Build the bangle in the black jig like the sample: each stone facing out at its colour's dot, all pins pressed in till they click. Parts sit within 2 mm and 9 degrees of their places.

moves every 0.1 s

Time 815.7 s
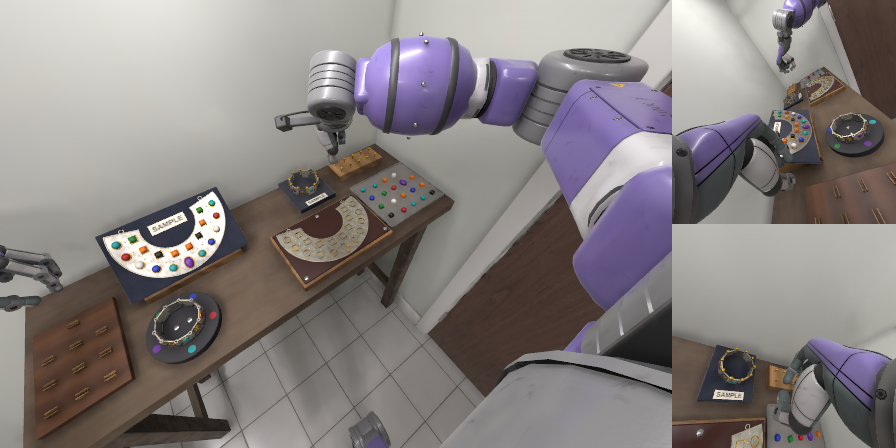C552 R497590370514599503485499599004t518533606i518561608m506544575r490540566e568538328 L386594292512598516440520422015t515469624i524439625m506438625r490460566e386545199 E466552

hold
R504503509500497500500 L500509500
R508507518500493500500 L499519500
R512511528500484500500 L498529500
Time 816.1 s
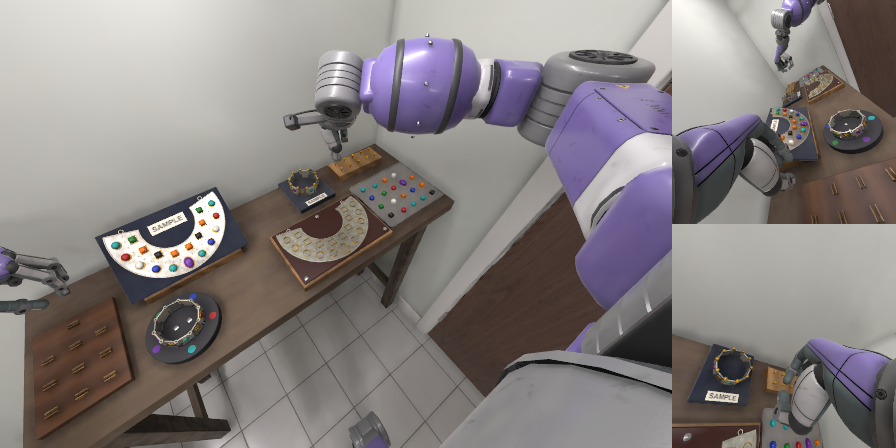C552 R498592375514599503478500598004t518533606i518561608m506544575r490540566e570538328 L386599292512598516440520422015t515469624i524439625m506438625r490460566e386547199 E466552

R514514533500474500500 L498532501
R515515534500466500500 L499527500
R514516532500463500500 L500517500
R513517530500463501500 L500508500
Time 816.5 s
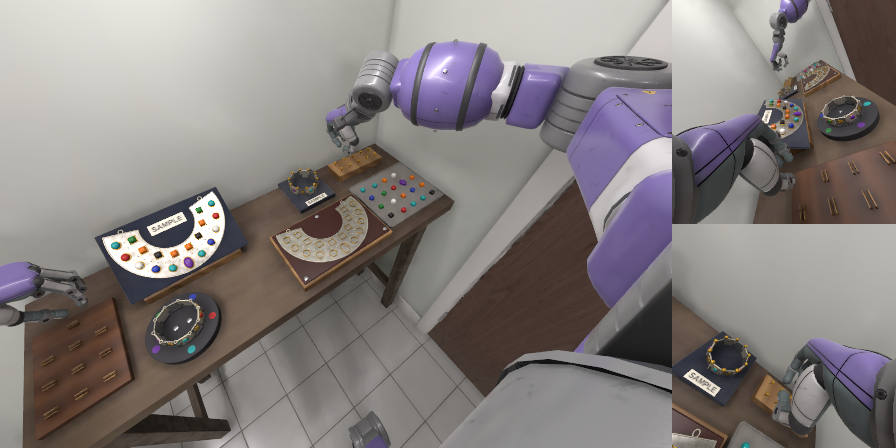C552 R504598388512599508437501577004t518533606i518561608m506544575r490540566e576538325 L385608292512598516440520422015t515469624i524439625m506438625r490460566e387551201 E466552

R513518528500466501500
R511522526500471501500 L500500500
R510529525501475501500
R508529520501483501500
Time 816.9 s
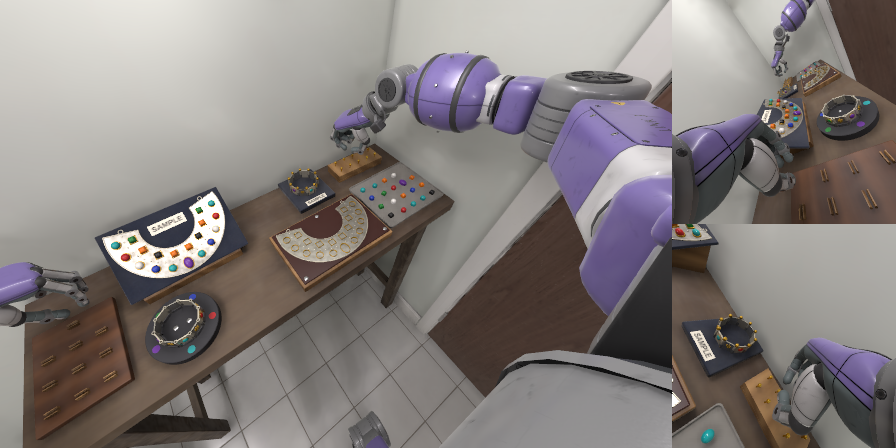C552 R508608398506599512412500548004t518533606i518561608m506544575r490540566e572542326 L385608292512598516440520422015t515469624i524439625m506438625r490460566e387551201 E466552

R505523511501492500500
R502514504e493504502
hold
hold
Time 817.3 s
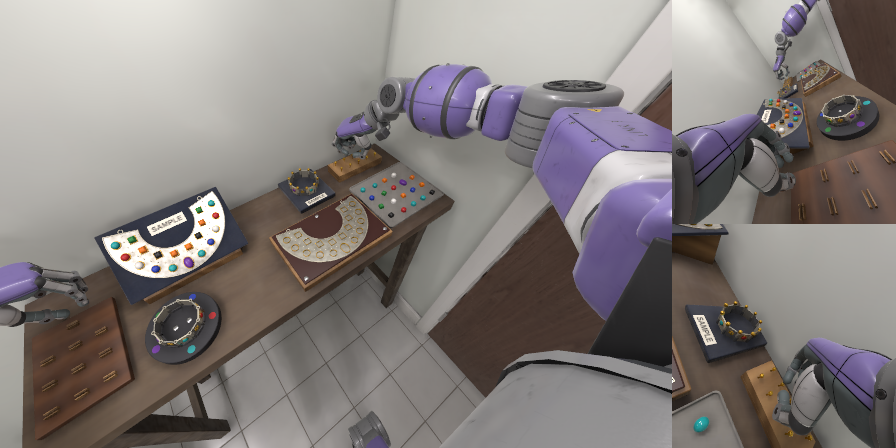C552 R509613400506599512410500544004t518533606i518561608m506544575r490540566e568545327 L385608292512598516440520422015t515469624i524439625m506438625r490460566e387551201 E466552

hold
hold
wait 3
R499508498500499500500
R498515497
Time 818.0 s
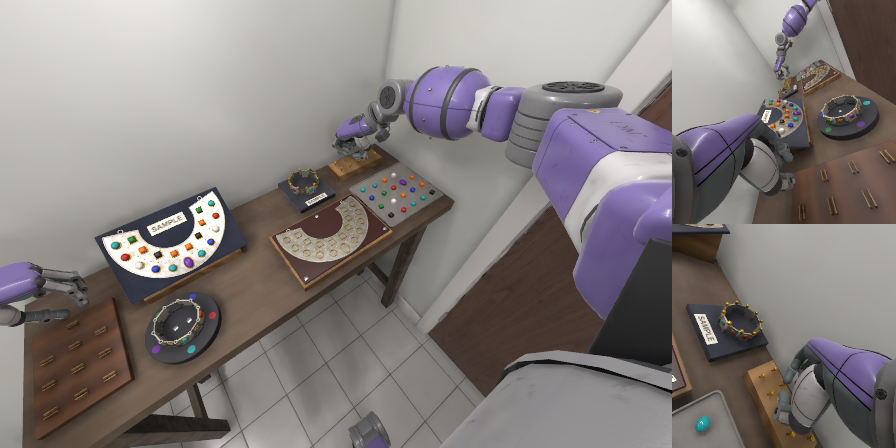C552 R509615400506599512410500544004t518533606i518561608m506544575r490540566e568545327 L385608292512598516440520422015t515469624i524439625m506438625r490460566e387551201 E466552

R498520498
R499517500
R501512500
R500504500
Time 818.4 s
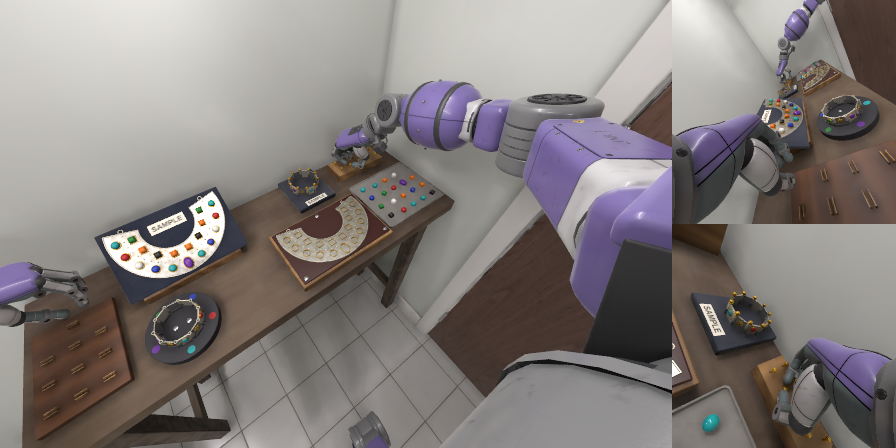C552 R509620399506599513410500543004t518533606i518561608m506544575r490540566e566549326 L385608292512598516440520422015t515469624i524439625m506438625r490460566e387551201 E466552

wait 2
R500500500
Rt500502500i500497500
Rt500505500i500495500
Ri500495500
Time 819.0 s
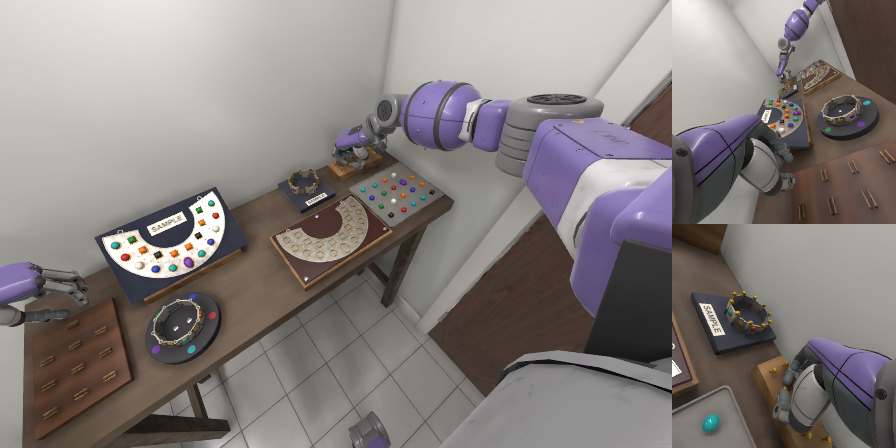C552 R509620399506599513410500544000t518536606i518558608m506544574r490540566e566549327 L385608292512598516440520422015t515469624i524439625m506438625r490460566e387551201 E466552

Rt500503500i501495500
Rt500497500i501495500
Rt500498499i500499499
Rt500501498i500498498m500500498r500500498
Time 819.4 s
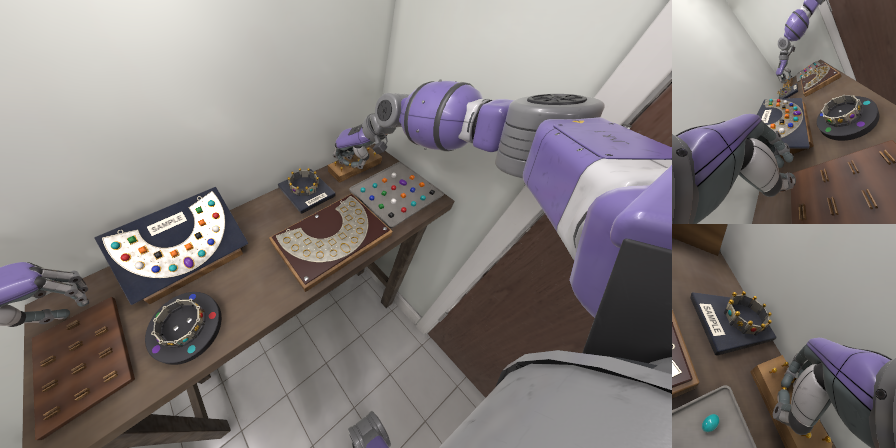C552 R509620399506599513410500544000t518534606i519555608m506544574r490540566e566549326 L385608292512598516440520422015t515469624i524439625m506438625r490460566e387551201 E466552

Rt500504498m500500497r500500497
Rt500504499i500497499m500500497
R500496500m500500497r500500497
R500491500m500500497r500500497
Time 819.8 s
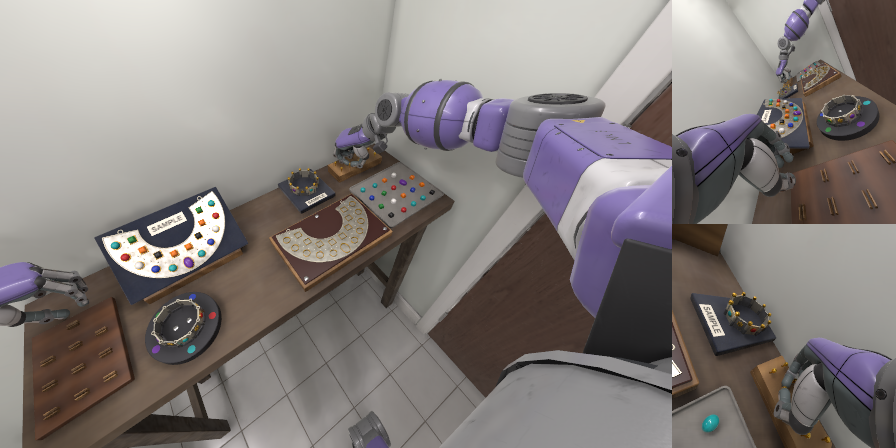C552 R509619399506599513410500544000t517536606i519554608m506544571r490540563e566549326 L385608292512598516440520422015t515469624i524439625m506438625r490460566e387551201 E466552

R500485500t501503499m500500497
R500482500t501504499i501497499m500500497r500500497
R499479499m500500497
R496477495
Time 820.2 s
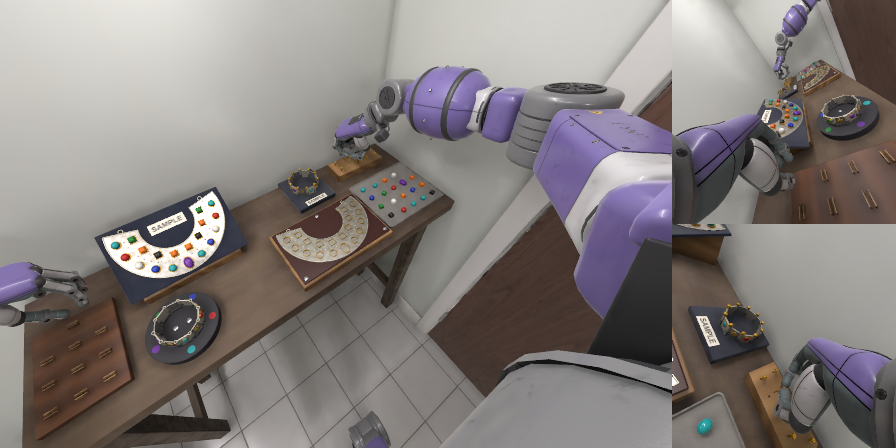C552 R508612399506599513410500544000t518537606i519554608m506544567r490540559e569546326 L385608292512598516440520422015t515469624i524439625m506438625r490460566e387551201 E466552

R486473483500501500500m500501498r500501499
R475471470500502500500e514480498
R464477457500503500500
R459486451499505500500
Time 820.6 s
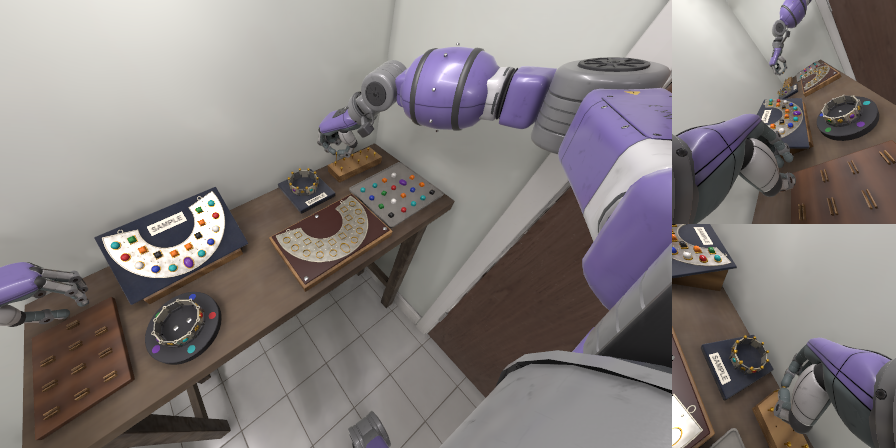C552 R497602386507599513411500546000t518537606i519554608m506545565r490541559e574539326 L385608292512598516440520422015t515469624i524439625m506438625r490460566e387551201 E466552

R457494448499507500500
R455498447499509501500
R457500448499510500500
R456500447499510500500
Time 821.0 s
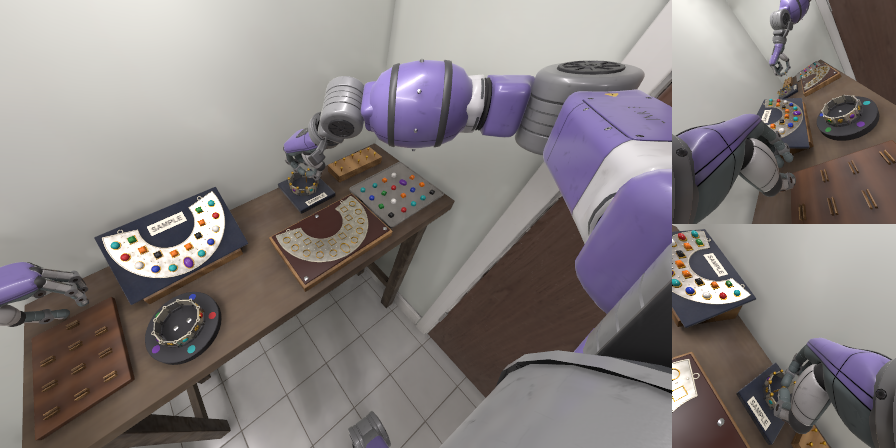C552 R480601364508599511418500557000t518537606i519554608m506545565r490541559e569540327 L385608292512598516440520422015t515469624i524439625m506438625r490460566e387551201 E466552

R456499448500511500500e466509509
R457500449500511501500e459511508
R457500449500511500500e452511507
R457501447499511500500e445514504
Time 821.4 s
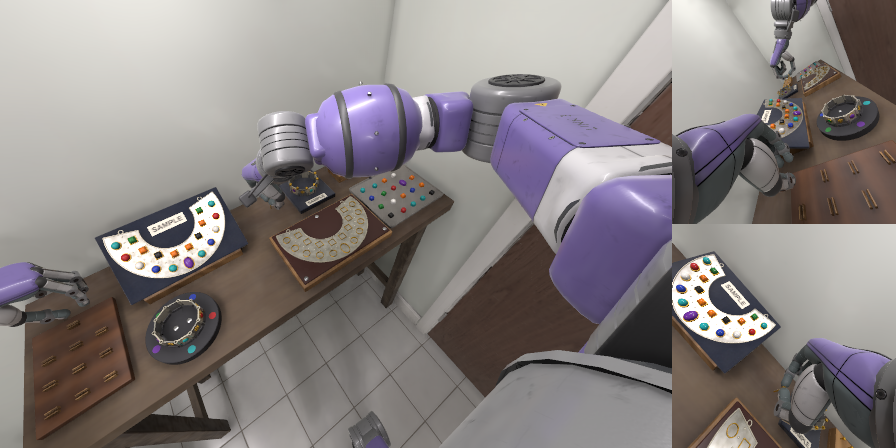C552 R462601343510599510427500569000t518537606i519554608m506545565r490541559e554545331 L385608292512598516440520422015t515469624i524439625m506438625r490460566e387552201 E466552

R455500447500511500500e439512501
R456500448500511500500e436512495
R456500448500509500500e434511489
R457501447500508500500e434512483
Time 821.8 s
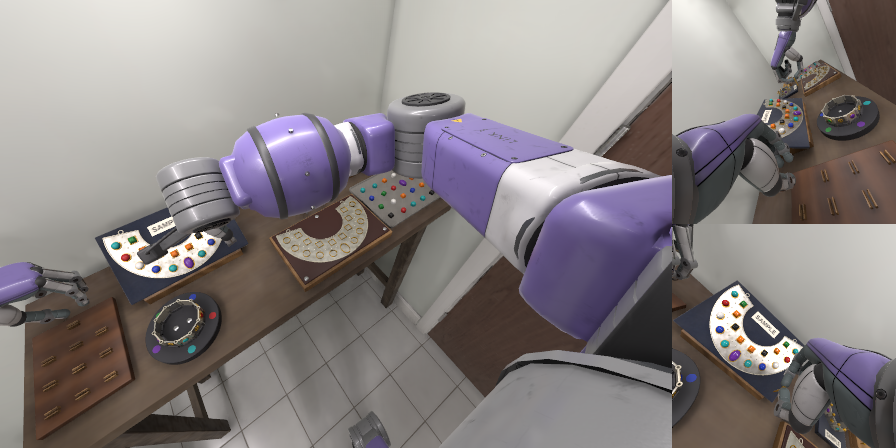C552 R444601322511599508438500578000t518537606i519554608m506545565r490541559e528550329 L385608292512598516440520422015t515469624i524439625m506438625r490460566e387551201 E466552

R456504447500507500500e435512476
R457508449500506500500e440512471
R464515456e452512471
R473523465500501500500e465514474
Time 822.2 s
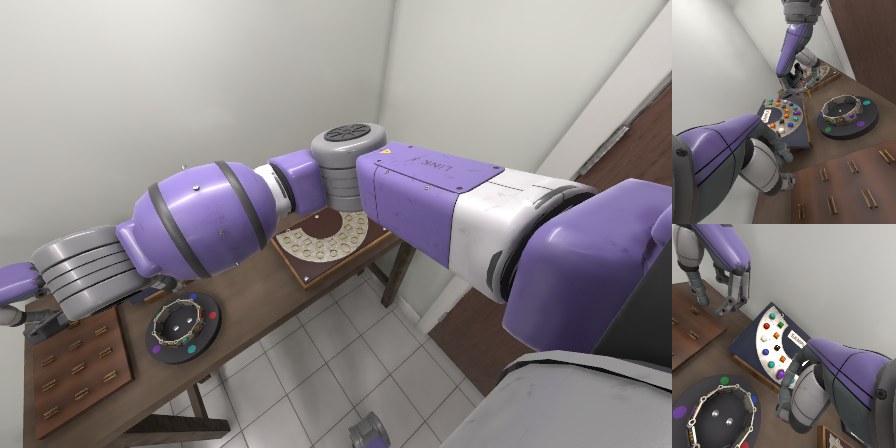C552 R429605302512599508444500583000t518537606i519554608m506545565r490541559e504555318 L385608292512598516440520422015t515469624i524439625m506438625r490460566e387551201 E466552

R484520480500501500500
R494515492
R499508499
hold
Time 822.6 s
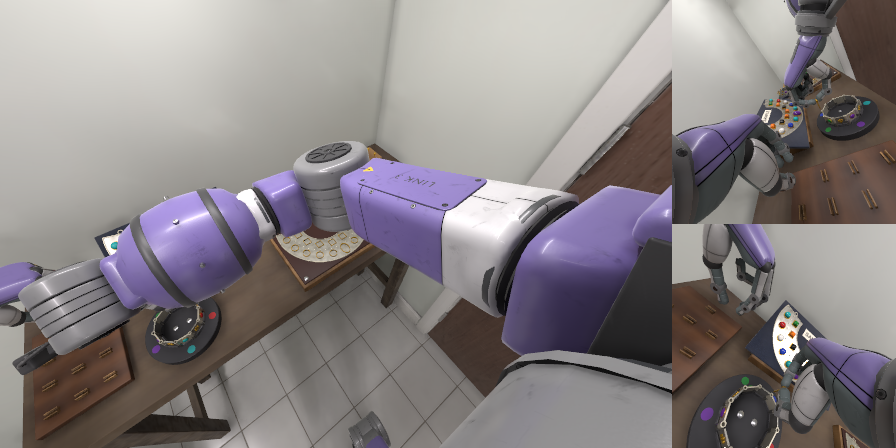C552 R426611299512599508444500583000t518537606i519554608m506545565r490541559e499558313 L385608292512598516440520422015t515469624i524439625m506438625r490460566e387551201 E466552

hold
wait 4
R500500500500500499500
R500500501499500496500
R499500501498500494500
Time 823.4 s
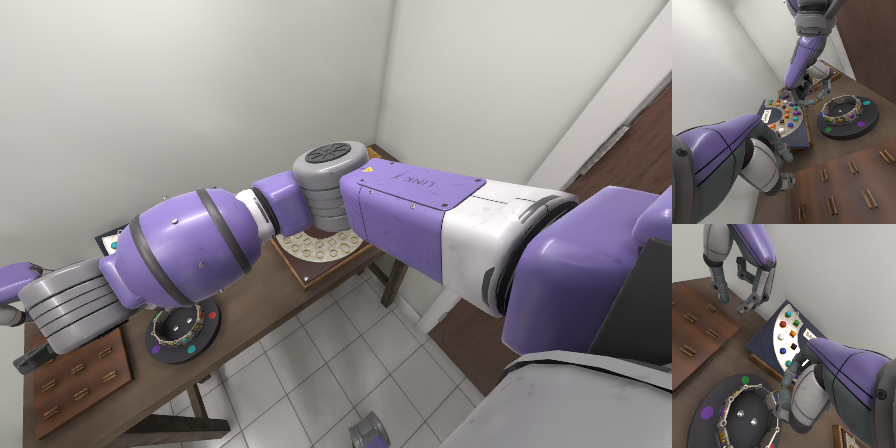C552 R426611299514599507444502583000t518537606i519554608m506545565r490541559e499558313 L385608292512598516440520422015t515469624i524439625m506438625r490460566e387551201 E466552

R499500501498500493500
R500502500498500494500
R500504500
R500506500500500499500
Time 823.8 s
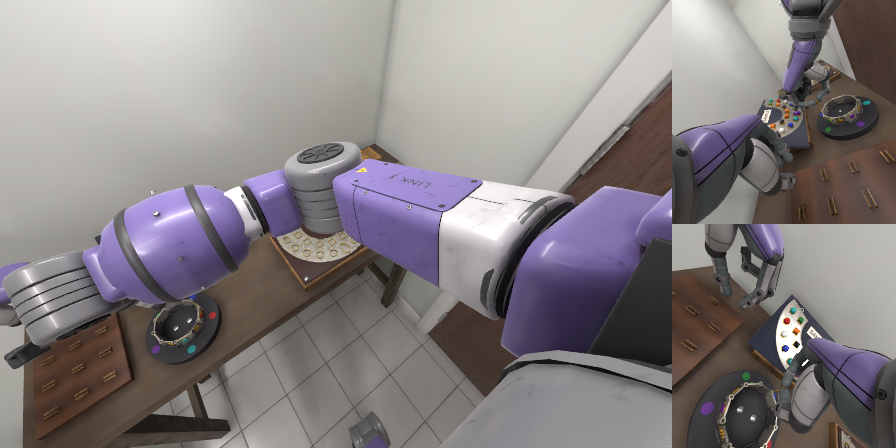C552 R426611299521598505445508583000t518537606i519554608m506545565r490541559e497558312 L385608292512598516440520422015t515469624i524439625m506438625r490460566e387551201 E466552

R500506501
R500506501
R500506501
R500507500
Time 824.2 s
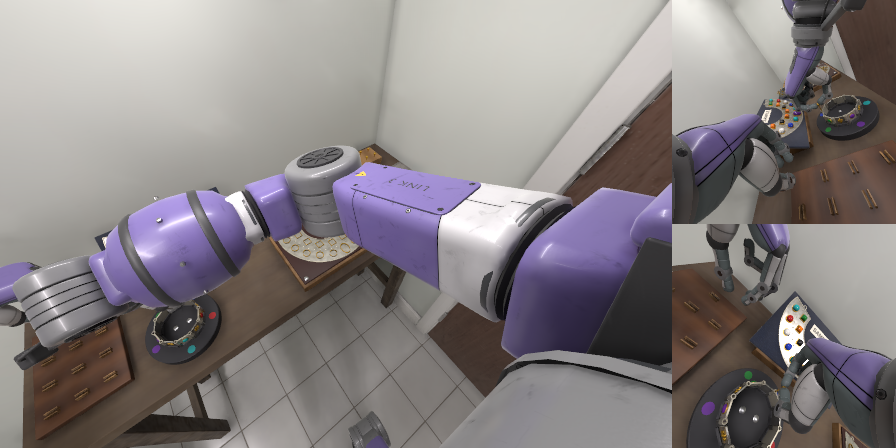C552 R426614299522598505445508583000t518537606i519554608m506545565r490541559e497559311 L385608292512598516440520422015t515469624i524439625m506438625r490460566e387551201 E466552

R500506500
hold
hold
hold
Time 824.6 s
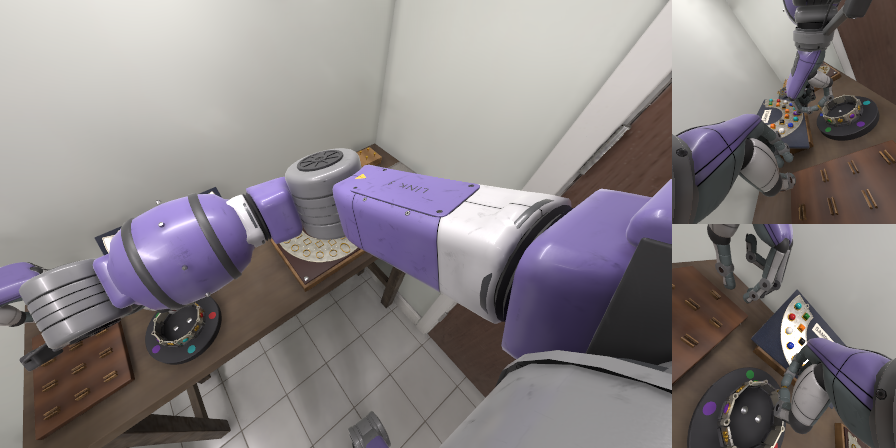C552 R426615299522598505445508583000t518537606i519554608m506545565r490541559e497559311 L385608292512598516440520422015t515469624i524439625m506438625r490460566e387551201 E466552

Rt501502499
Rt500501500i500499500
Rt500499500i500501500
Rt500499500i500502500
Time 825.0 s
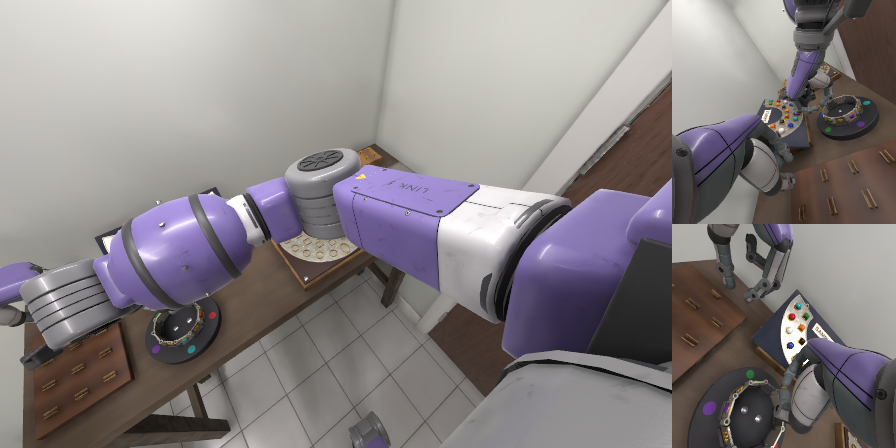C552 R426615299522598505445508583000t518536606i519555608m506545565r490541559e497559311 L385608292512598516440520422015t515469624i524439625m506438625r490460566e387551201 E466552

Rt500498500i500502500
Rt500497500i500503500
hold
R500500500t500499500i499503500m500499502r500500502
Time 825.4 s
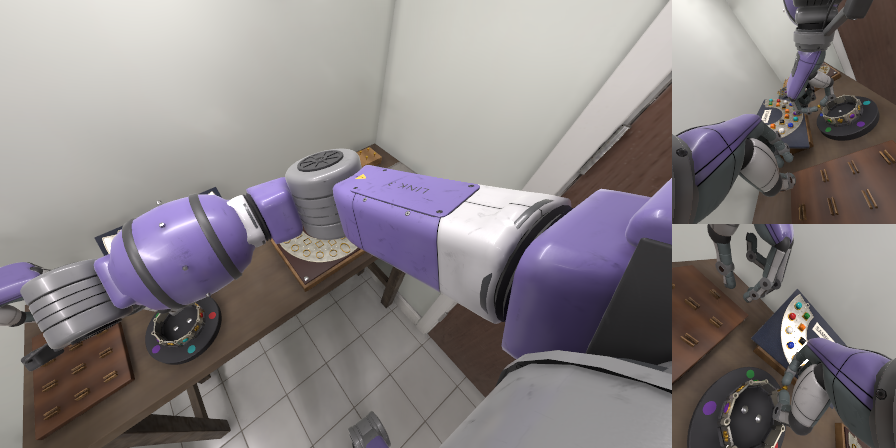C552 R426615299522598505445508583003t518533606i519558608m506545565r490541559e497560311 L385608292512598516440520422015t515469624i524439625m506438625r490460566e387551201 E466552

R500499500499500501500t500501500m500499505r500499504
R500498500497500505500m500499507r500499505
R500496500494500510500r500499505
R501495500493501513500m500500502
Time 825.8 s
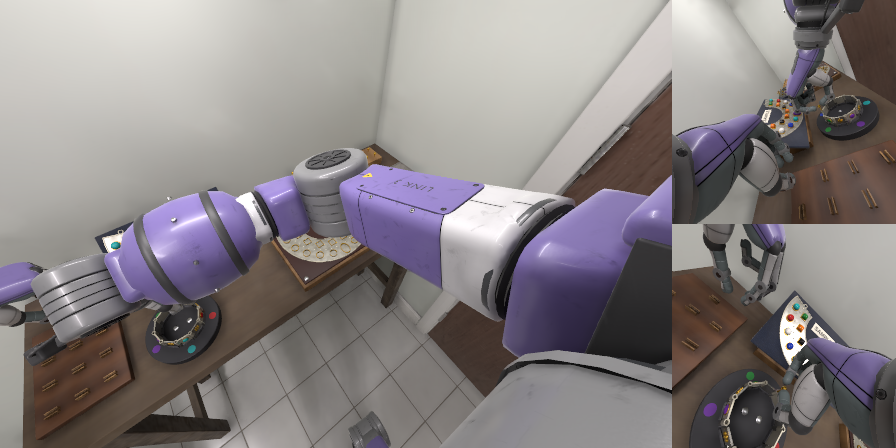C552 R426615299515599501444508583002t518534606i518560608m506543572r490540564e500560313 L385608292512598516440520422015t515469624i524439625m506438625r490460566e387551201 E466552

R501495500493501512500m500500502r500500502e519503511
Rm500500502
hold
hold
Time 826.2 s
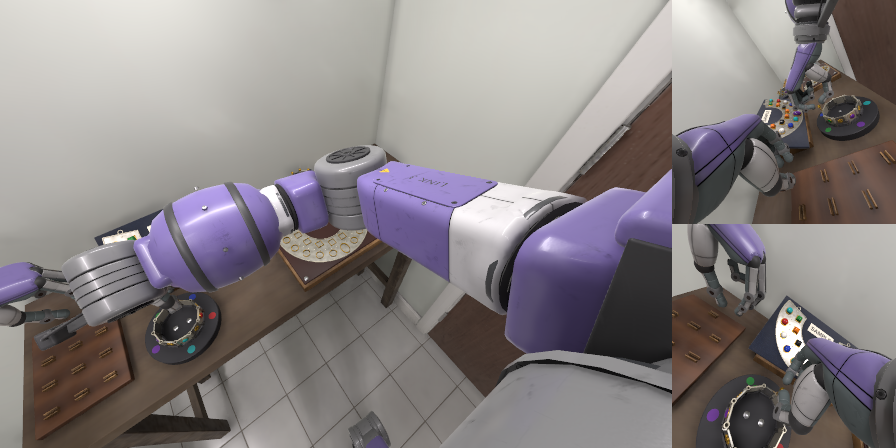C552 R425613299504600495444507583002t518534606i518560608m506543574r490540566e505561316 L385608292512598516440520422015t515469624i524439625m506438625r490460566e387551201 E466552

hold
Rt500503500i500496499
Rt500504500i501494499
hold
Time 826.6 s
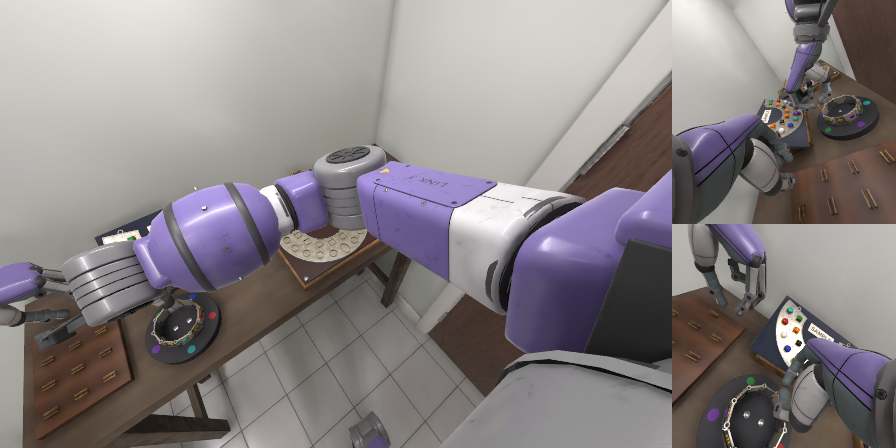C552 R425614299505600495444507583000t518537606i519556608m506543574r490540566e505561316 L385608292512598516440520422015t515469624i524439625m506438625r490460566e387551201 E466552

Rt500502500i501495500
Rt500502500i500496500
hold
Rt500503500
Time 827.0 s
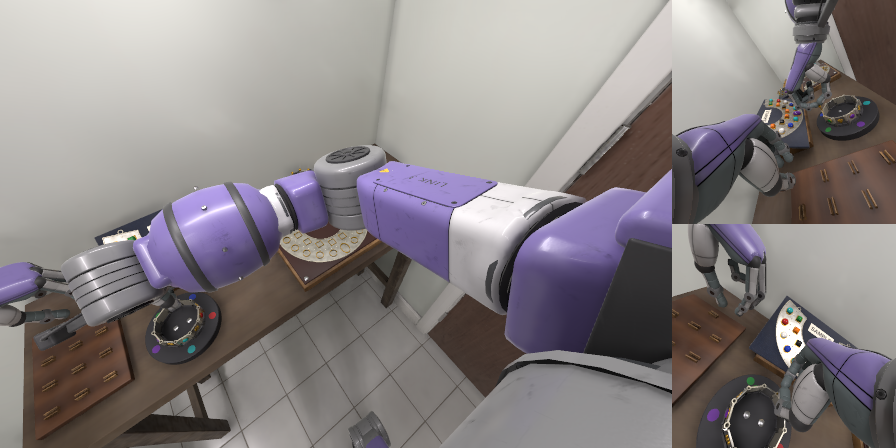C552 R425613299505600495444507583000t518539607i519552608m506543574r490540566e505561316 L385608292512598516440520422015t515469624i524439625m506438625r490460566e387551201 E466552

R500502500499500501500t500504500
R500504500t500500499
R501507500t501509494i502490494m500500498r500500499
R501509499t503518487i504482487m500500497r500500497
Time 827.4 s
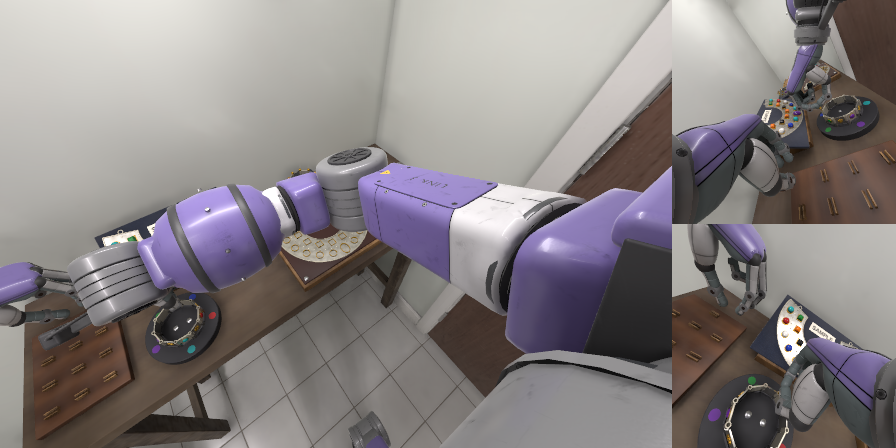C552 R425615299503600494444507582000t518540605i520550607m506543573r490540565e505562316 L385608292512598516440520422015t515469624i524439625m506438625r490460566e387551201 E466552

R501510499t504523483i505479483m500500497
R502511499m500500497r500500497
Rm500500497r500500497
Rm500500497
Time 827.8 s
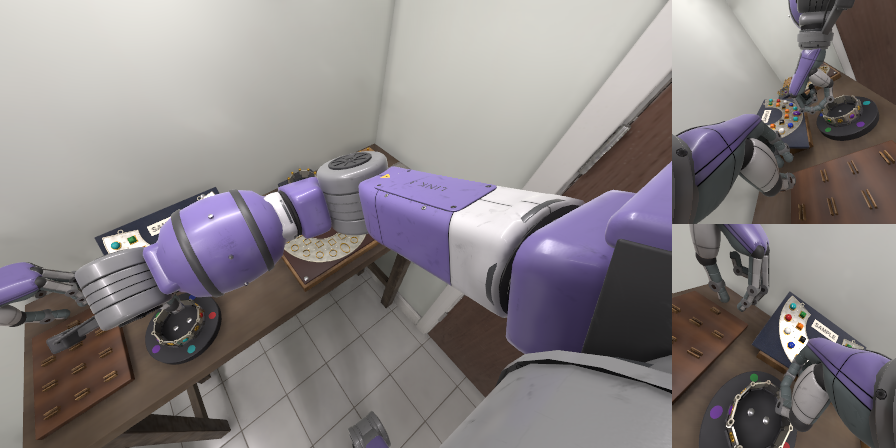C552 R425617298503600494444507582000t517540605i520550607m506543569r490540561e506563315 L385608292512598516440520422015t515469624i524439625m506438625r490460566e387551201 E466552

Rm500500497r500500497
Rm500500497r500501497
Rt504522484i505480484
R500502500t503515490i503487491m500500501r500500501
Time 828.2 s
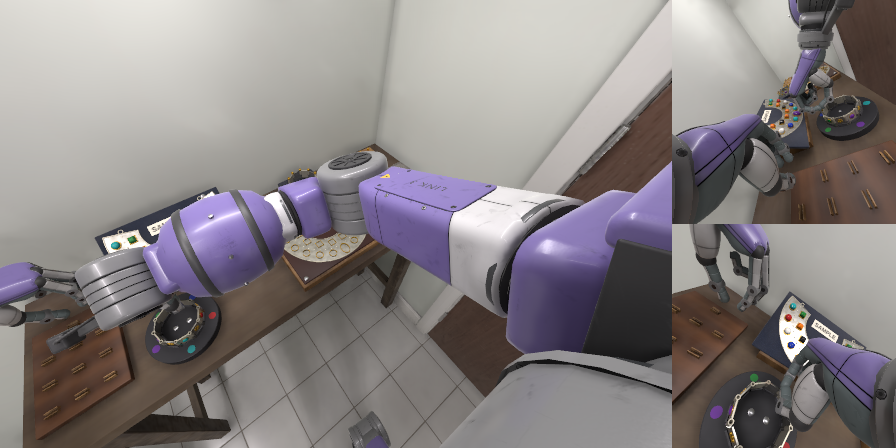C552 R425617298503600494444507582000t517540605i520550607m507543566r490541558e506563315 L385608292512598516440520422015t515469624i524439625m506438625r490460566e387551201 E466552

R500500500500500500500t501502498i500501498m500501504r500499506
Rt500493501i498510501m500500504r500500507
R500498500i498511501r500500506
R501489501i499508502m500500502
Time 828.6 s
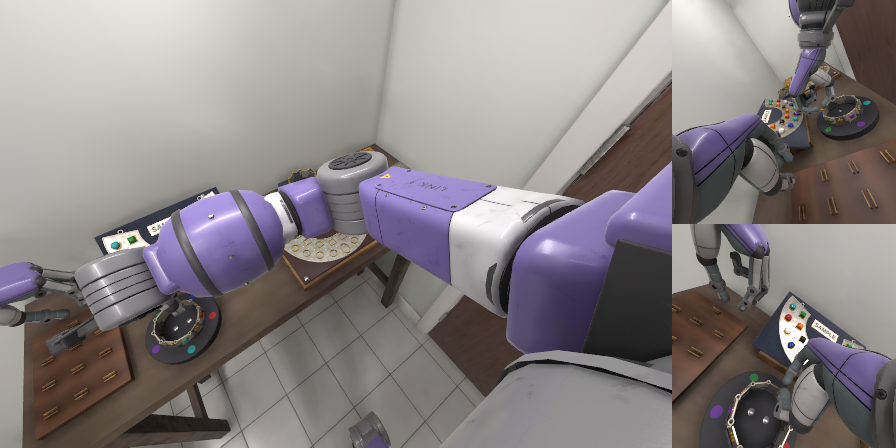C552 R426616298503600494444507582001t517535606i518559607m507544570r490540565e506563315 L385608292512598516440520422015t515469624i524439625m506438625r490460566e387551201 E466552

R504479505m500500502
R513470517500499500500m500500502
R522467529500497500500t500499500m500500502e526479523
R532472542501496499500m500500502e540478527
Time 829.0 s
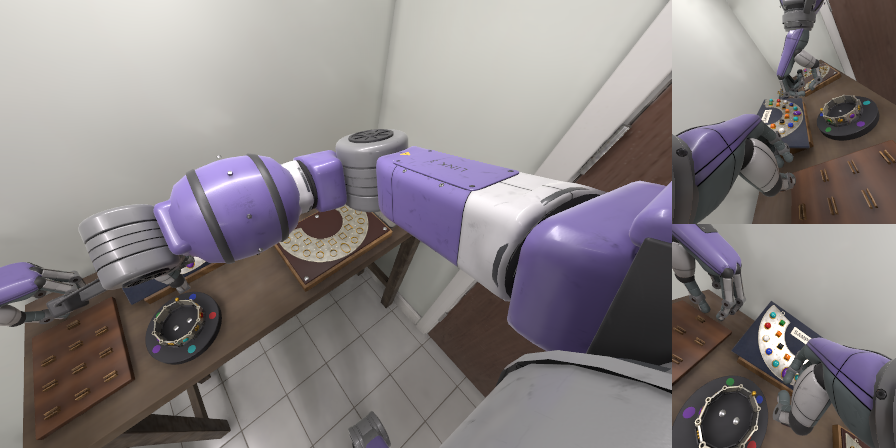C552 R432604306503600494442506581004t517533606i518561608m507544572r490540566e511558321 L385608292512598516440520422015t515469624i524439625m506438625r490460566e387551201 E466552

R539482549501495499500m500500502e551481525
R542493551502493499500e557486520
R542497553502492499500e559487515
R542500553503490498500e557488509
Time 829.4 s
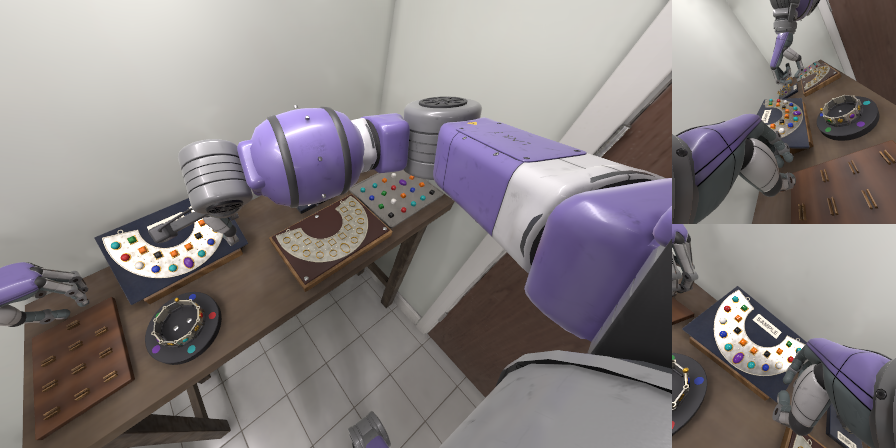C552 R449601327505600498434505575004t517533606i518561608m507543574r490540566e533551329 L385608292512598516440520422015t515469624i524439625m506438625r490460566e387551201 E466552

R542500553503490498500e555487505
R542500553503489499500e553487501
R541501552503489499500e547487498
R542500554504489499500
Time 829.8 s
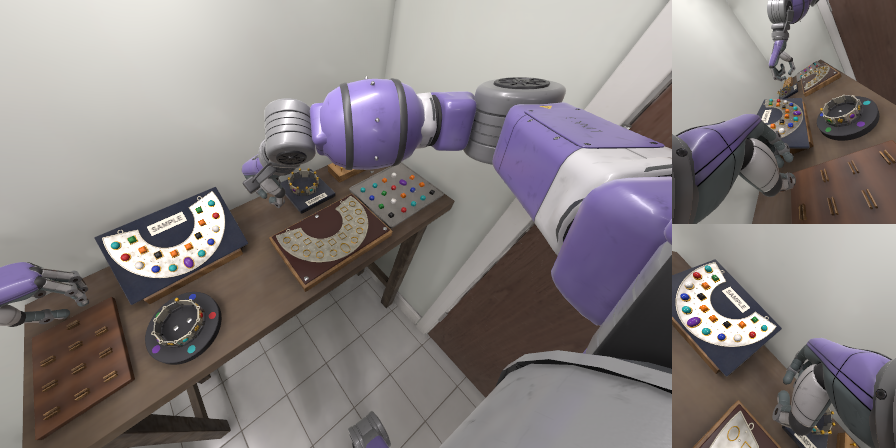C552 R466601349507600503423503564004t517533606i518561608m507543574r490540566e555546330 L385608292512598516440520422015t515469624i524439625m506438625r490460566e387551201 E466552

R541501551503490499500
R543500553503490499500
R542501552503490500500
R542501552503490500500
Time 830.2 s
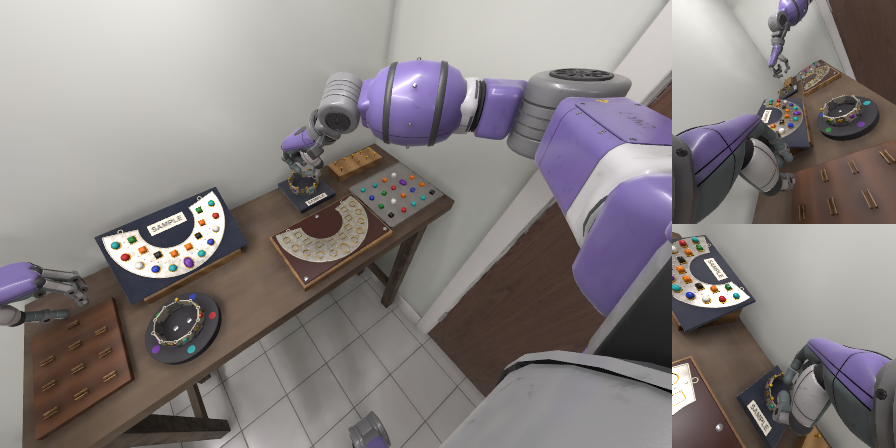C552 R483601371506599508415501553004t517533606i518561608m507543574r490540566e568542328 L385608292512598516440520422015t515469624i524439625m506438625r490460566e387551201 E466552

R543504554503491500500e513494496
R541509552503493500500
R539517550502495499500
R530527537501497499500
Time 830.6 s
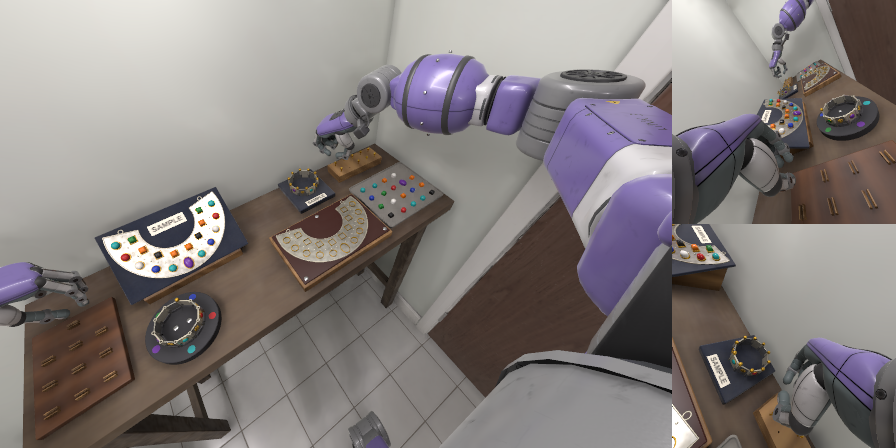C552 R499606391506599511411500545004t517533606i518561608m507543574r490540566e571542326 L385608292512598516440520422015t515469624i524439625m506438625r490460566e387551201 E466552

R520531525501498500500
R511527513
R503516505
R500508501
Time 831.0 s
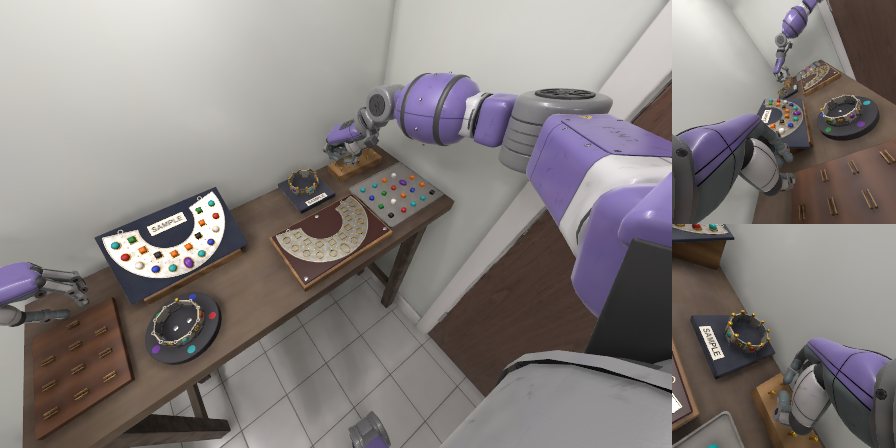C552 R503615396505599512410500544004t517533606i518561608m507543574r490540566e567547327 L385608292512598516440520422015t515469624i524439625m506438625r490460566e387551201 E466552

hold
hold
hold
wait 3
R499504498
